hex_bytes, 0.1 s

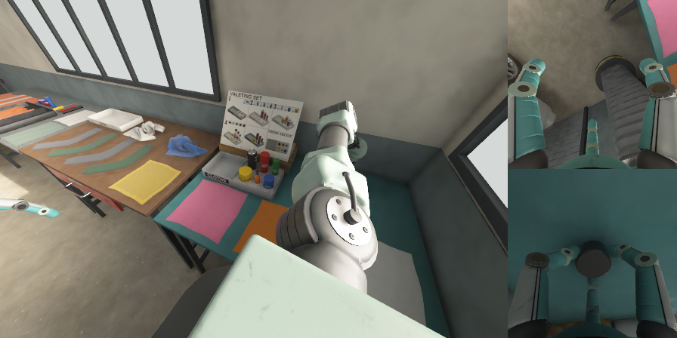R 411 640 571, 0 100 0, -93 0 -37, 45, tips 0 -30 146, 28 16 146, -26 16 146. L -479 317 136, 0 100 0, 50 0 87, 142, tips 0 82 147, 71 -41 147, -71 -41 147. Base. Head -60 42. Camera 664, 0 67 74, 100 0 0

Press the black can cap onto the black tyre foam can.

7FC80B773800800800C8C800800800800800800800800800800800800800800800000800800800800800800800800800800800800800800
